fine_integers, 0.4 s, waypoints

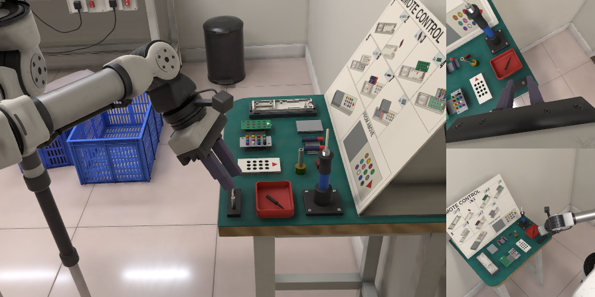R 622 -112 80, 48 -14 -87, -28 -96 0, 26. Base. Camera 669 -721 570, -7 81 -58, 100 4 -7
62220,-11179,8036,29388,-4203,7860,2637,0,0,0

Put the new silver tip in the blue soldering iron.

62372,-11355,2971,29388,-4203,7861,1837,-1,-3,0
